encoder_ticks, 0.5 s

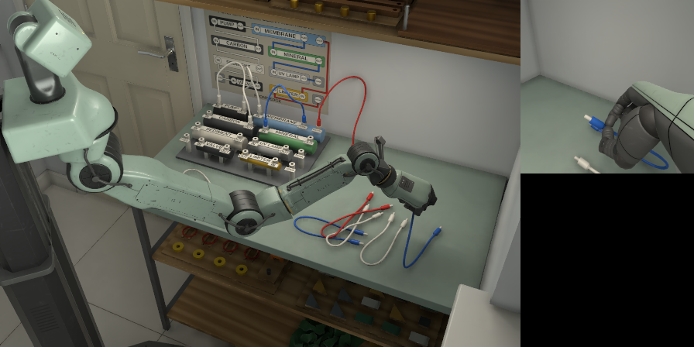R joints 4 45 69 -12 -71 48, 890 -62 122, 30 23 -93, 71 -71 5, 0, tips 22 50 130, 24 68 131, 8 54 76, -13 52 68. Torso joints 582. Base. Camera 150 -1047 1249, 21 73 -65, 95 -32 -4
2091,2563,2828,1912,1245,2590,0,22,50,130,24,68,131,8,54,76,-13,52,68,582,0,0,2048

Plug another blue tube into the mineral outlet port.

2019,2528,3077,1847,1069,2363,0,26,75,112,29,45,115,8,53,76,-13,52,68,582,0,0,2048
